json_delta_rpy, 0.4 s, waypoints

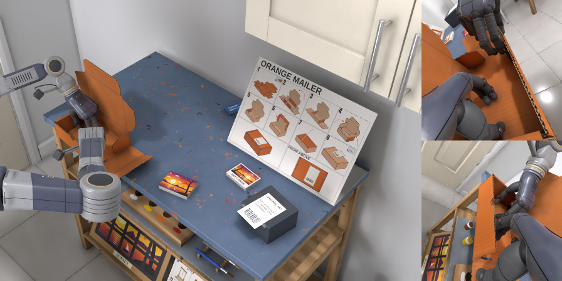R 514 -84 819, 20 2 -98, 41 90 11, 60, tips 15 9 124, 24 85 126, 6 84 125, -10 40 66, -22 39 59. L 590 56 797, 0 0 -100, -8 100 0, 39, tips 16 -19 124, 24 -73 125, 6 -73 125, -10 -41 61, -21 -40 55. Base. Camera -202 -1172 2039, 56 48 -68, 65 -76 0

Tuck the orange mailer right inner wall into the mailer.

{"right": {"position": {"x": 23.5, "y": -44.8, "z": 15.5}, "rotation": {"roll": -3.4, "pitch": 5.1, "yaw": 3.1}, "thumb": {"thumb_x": 0.1, "thumb_y": -0.3, "thumb_z": 0.0}, "index": {"index_x": 0.2, "index_y": -0.5, "index_z": -0.5}, "middle": {"middle_x": 0.0, "middle_y": 0.2, "middle_z": 0.0}, "ring": {"ring_x": 0.0, "ring_y": -0.1, "ring_z": -0.8}, "little": {"little_x": 0.3, "little_y": 0.0, "little_z": -0.6}}, "left": {"position": {"x": -0.4, "y": 2.6, "z": -15.5}, "rotation": {"roll": 0.3, "pitch": 0.2, "yaw": 0.2}, "grip": 0.25, "thumb": {"thumb_x": -1.0, "thumb_y": -4.0, "thumb_z": 0.0}, "index": {"index_x": -0.2, "index_y": -0.1, "index_z": 0.9}, "middle": {"middle_x": 0.0, "middle_y": -0.1, "middle_z": 0.9}, "ring": {"ring_x": 0.0, "ring_y": -0.1, "ring_z": -0.2}, "little": {"little_x": 0.5, "little_y": -0.3, "little_z": 0.7}}}
